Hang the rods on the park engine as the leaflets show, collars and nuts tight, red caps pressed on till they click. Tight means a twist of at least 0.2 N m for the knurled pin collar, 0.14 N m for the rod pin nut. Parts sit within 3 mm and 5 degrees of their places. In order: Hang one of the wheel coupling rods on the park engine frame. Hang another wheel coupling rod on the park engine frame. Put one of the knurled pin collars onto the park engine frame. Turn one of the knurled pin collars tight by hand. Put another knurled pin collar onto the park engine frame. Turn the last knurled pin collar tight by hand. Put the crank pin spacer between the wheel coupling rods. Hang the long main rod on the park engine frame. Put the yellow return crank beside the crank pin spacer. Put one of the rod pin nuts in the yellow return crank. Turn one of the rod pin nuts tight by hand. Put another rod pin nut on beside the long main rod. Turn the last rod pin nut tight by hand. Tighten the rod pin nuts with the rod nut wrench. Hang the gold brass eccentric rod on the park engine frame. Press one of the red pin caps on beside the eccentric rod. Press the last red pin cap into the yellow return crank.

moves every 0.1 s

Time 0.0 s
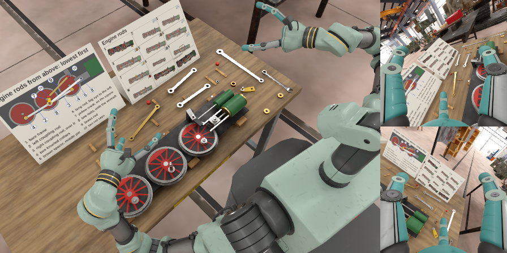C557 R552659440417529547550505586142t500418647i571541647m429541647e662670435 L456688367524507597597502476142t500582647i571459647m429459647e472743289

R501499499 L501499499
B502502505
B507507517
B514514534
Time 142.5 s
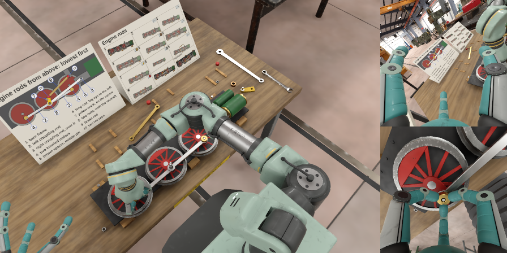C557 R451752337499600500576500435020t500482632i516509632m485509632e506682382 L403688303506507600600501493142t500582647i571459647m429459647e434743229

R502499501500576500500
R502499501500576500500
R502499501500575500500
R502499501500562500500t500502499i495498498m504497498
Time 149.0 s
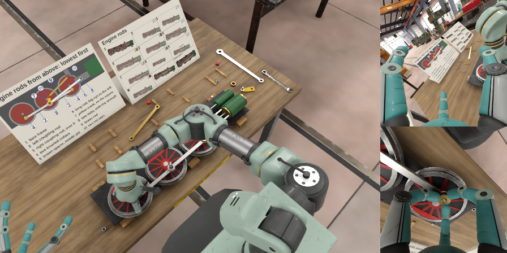C557 R451752338500600501437500422020t500483632i518506633m487513633e508696380 L403688303506507600600501493142t500582647i571459647m429459647e434743229

Rt500511493i475497483m514482485
hold
hold
Rt500506496i487497492m509492493
R502498500t500501500i500499500m501500500
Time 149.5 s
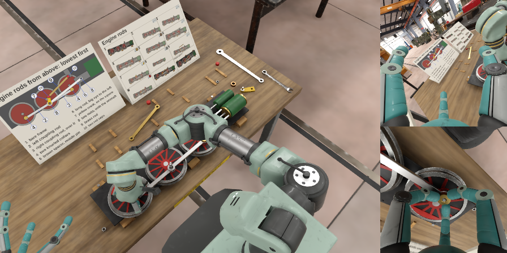C557 R451752338500600501436500423020t500483632i518506633m487513633e508696380 L403688303506507600600501493142t500582647i571459647m429459647e434743229

Rt500498500i501501500m499501500
Rt500497500i502502500m497501500
Rt500495500i503503500m496501500
Rt500494501i504504500m493501500
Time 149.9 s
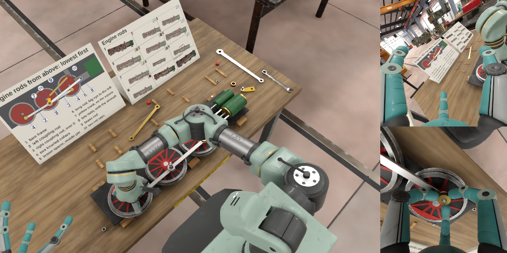C557 R452752338500600501436500423027t500479632i521507633m484514633e508696380 L403688303507507600600501493142t500582647i571459647m429459647e434743229

Ri502504500m494500500
Ri501504500m495499500
Rm498498500
Rt500499500i499502500
hold
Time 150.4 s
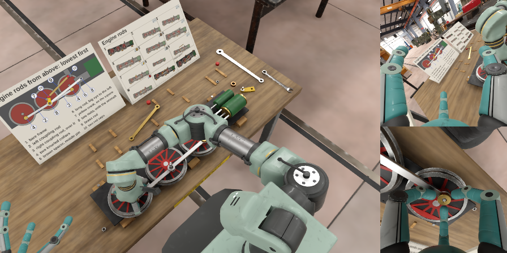C557 R452752338500600501436500423034t500475633i522512633m479513633e508696380 L403688303506507600600501493142t500582647i571459647m429459647e434743229

Rm500499500
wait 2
R502490499
R503482501
R508471508501499503500
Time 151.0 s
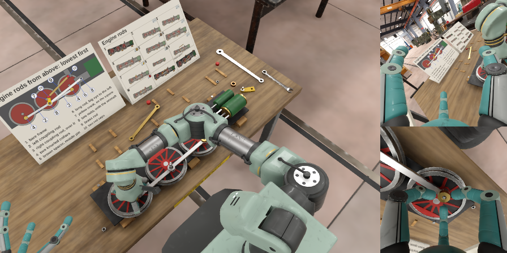C557 R452749338500600501436500423034t500475633i522513633m479512633e508695380 L403688303506507600600501493142t500582647i571459647m429459647e434743229

R515464518502497506500
R526461532504494510500
R536461544506491514500
R544465552508490516500
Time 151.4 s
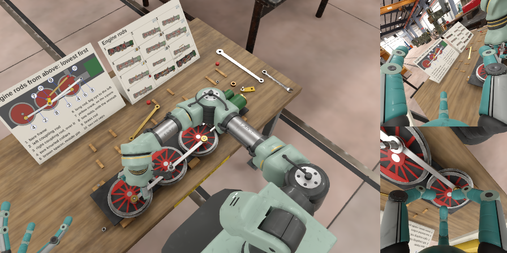C557 R459737349487599505442497419034t500475633i522513633m479512633e517687390 L403688303507507600600501493142t500582647i571459647m429459647e434743229

R548469556509489518500
R550473557510489518500
R551475557511488518500
R552477557512489518500
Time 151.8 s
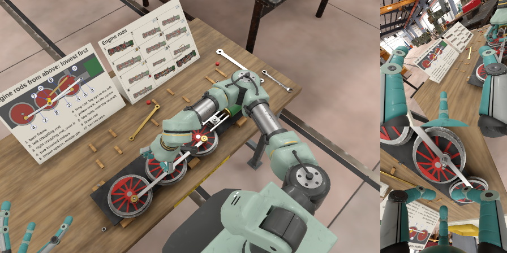C557 R473729365469594512452495413034t500475633i522513633m479512633e543683404 L403688303507507600600501493142t500582647i571459647m429459647e434743229

R552479557512489518500
R553481557513489518500
R554481557514490518500
R555482556515490518500
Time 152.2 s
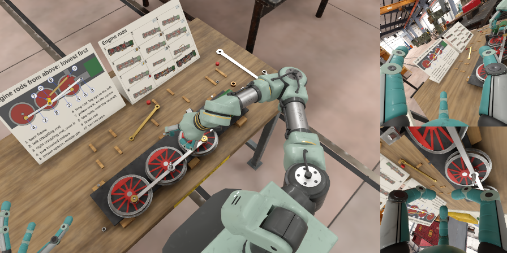C557 R491722387446582520465500406034t500475633i522513633m479512633e579684408 L404688303507507600600501493142t500582647i571459647m429459647e434743229

R555483555516491518500
R555484554516491517500
R553485552516492517500
R546487544514493514500
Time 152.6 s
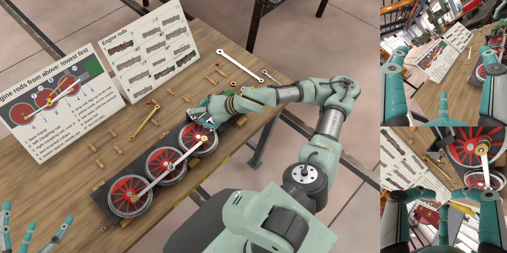C557 R508717405429566527474510404034t500475633i522513633m479512633e616682396 L404688303507507600600502493142t500582647i571459647m429459647e434743229

R535489533511495511500
R521492520507497507500
hold
hold
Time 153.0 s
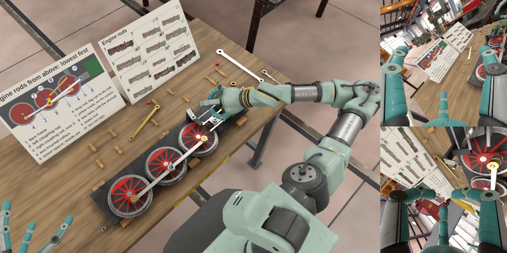C557 R515714412424558529476516404034t500475633i522513633m479512633e629676387 L404688303506507600600501493142t500582647i571459647m429459647e434743229

hold
hold
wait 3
R499499498
hold
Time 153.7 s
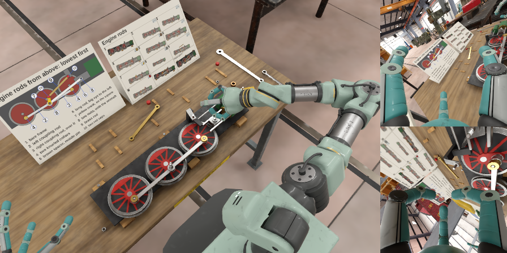C557 R515714412423558529476516404034t500475633i522513633m479512633e630676387 L404688303506507600600501493142t500582647i571459647m429459647e434743229

hold
R500498498
hold
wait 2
B500498500
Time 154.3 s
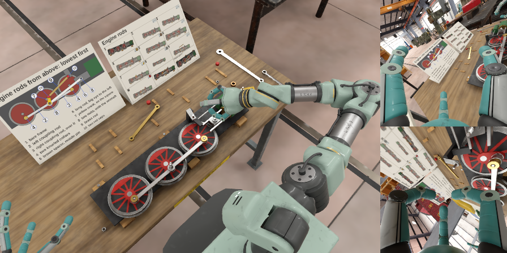C557 R514714411423558529476516404034t500475633i522513633m479512633e629676387 L404688303506507600600501493142t500582647i571459647m429459647e434743229

B502494499
B504487497
B505479496
B506472495
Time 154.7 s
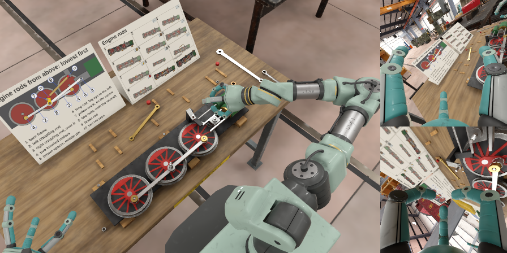C557 R516714414424558530475516404034t500475633i522513633m479512633e633676391 L405689306507507600600501493142t500582647i571459647m429459647e436743234

B508466493
B510460492
B512454491
B513449490
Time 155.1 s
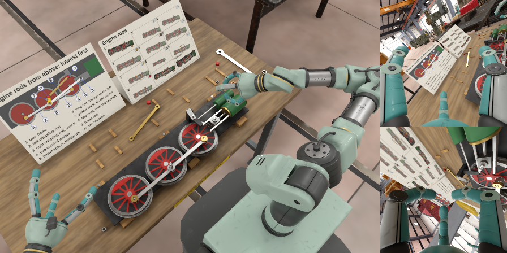C557 R531714431424558531473516405034t500475633i522513633m479512633e645676404 L417688326509507599600501490142t500582647i571459647m429459647e445743251

B513444489
B514440488
B515436487
B516433487
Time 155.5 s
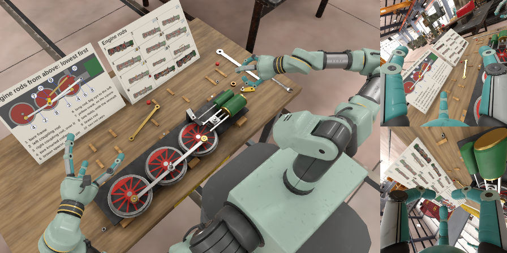C557 R551714453426558534470516406034t500475633i522513633m479512633e664676422 L433688352513507599599501487142t500582647i571459647m429459647e459743276

B517431487
B517430486
B517430486
B517430486
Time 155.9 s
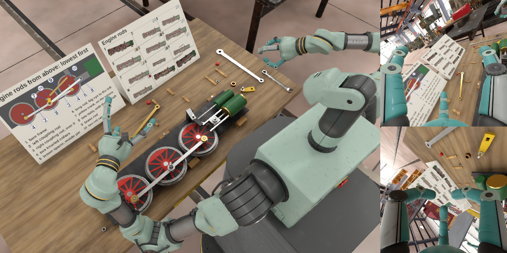C557 R575714479427558537466516407034t500475633i522513633m479512633e687676442 L454688383517507598599501483142t500582647i571459647m429459647e476743305

B517431486
B516432487
B515434487
B515437488
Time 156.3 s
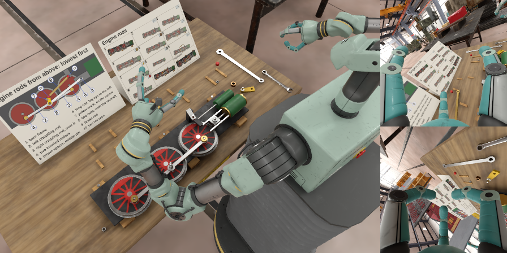C557 R600714502428558540462516409034t500475633i522513633m479512633e711676461 L475688411521507598598501479142t500582647i571459647m429459647e494743333

B514441488
B513445489
B512450490
R499498497 B511456492
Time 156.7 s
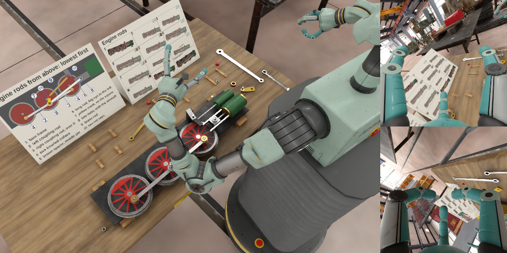C557 R622715521430557542459516410034t500475633i522513633m479512633e730676476 L493688434524507597597502476142t500582647i571459647m429459647e510743355

B510462493
B508468493
B506474494
B505481496
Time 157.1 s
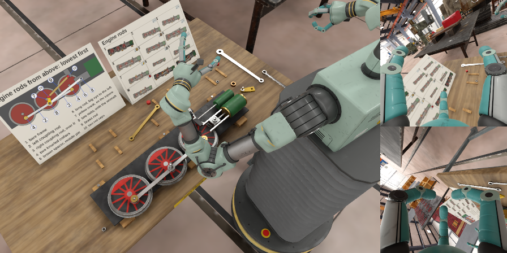C557 R634715532431558543457516411034t500475633i522513633m479512633e742676485 L505688447526507596596502474142t500582647i571459647m429459647e519743368

B503488498
hold
hold
hold
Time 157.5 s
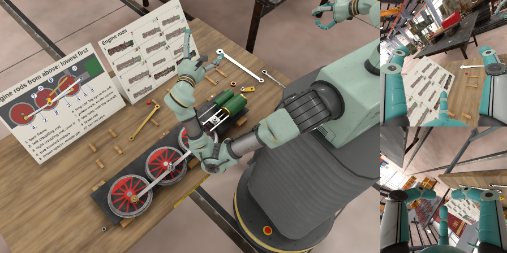C557 R637714534431558544457516411034t500475633i522513633m479512633e745676487 L507688450527507596596502473142t500582647i571459647m429459647e521743371

B500500500
hold
hold
hold
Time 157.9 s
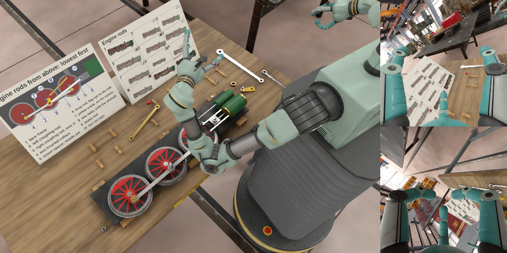C557 R637714534431558544457516411034t500475633i522513633m479512633e745676487 L507688450527507596596502473142t500582647i571459647m429459647e521743371

hold
hold
hold
hold
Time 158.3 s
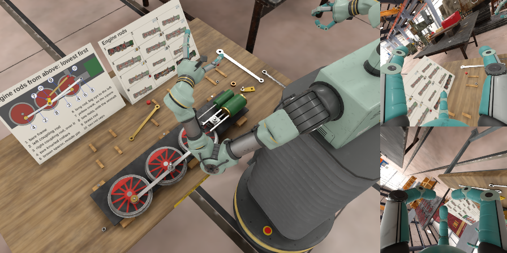C557 R637714534431558544457516411034t500475633i522513633m479512633e745676487 L507688450527507596596501473142t500582647i571459647m429459647e521743371

hold
L504499503t500492500i493504500m507504500
L507498506t500488500i489506500m511506500
L507498506t500489500i490506500m510506500
Lt500491500i491505500m509505500
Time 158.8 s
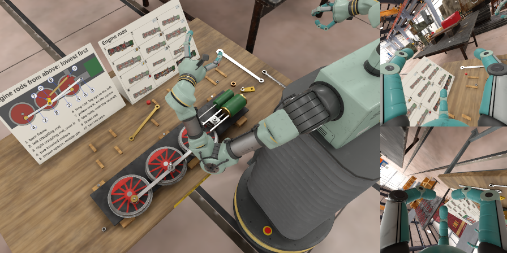C557 R637714534431558544457516411034t500475633i522513633m479512633e745676487 L508688451527507596596501473126t500571647i561465647m439465647e522743372

Lt500494500i490506500m510506500
Lt500495500i490506500m510506500
Lt500495500i491505500m509505500
Lt500493500i490506500m510506500
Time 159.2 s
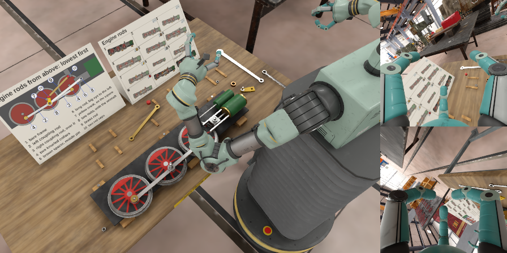C557 R637714534431558544457516411034t500475633i522513633m479512633e745676487 L509688452527507596596501473105t500564647i551471647m449471647e522743372

Lt500492500i490506500m510506500
Lt500492500i490506500m510506500
L500498498t500492500i490506496m510506496
Lt500492499i490506491m510506491
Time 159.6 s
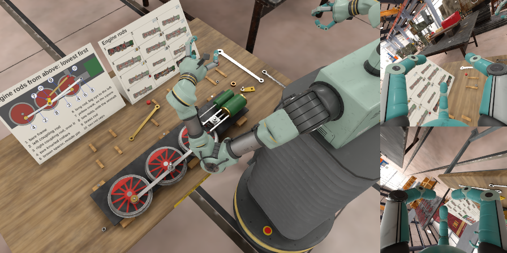C557 R637714534431558544457516411034t500475633i522513633m479512633e745676487 L509688452527507596596501473081t500555647i539477646m461477646e522743372

Lt500491500i490506488m510506488
Lt500490497i490506489m510506489
Lt500488493i491505494m509505494
Lt500488489i497502497m503502497
